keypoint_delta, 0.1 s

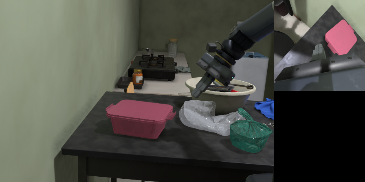R 198 275 1052, -58 81 -5, -66 -44 61, 0. Camera 1206, 1 25 97, 100 -4 0

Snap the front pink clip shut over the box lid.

R487514519511508520502501521
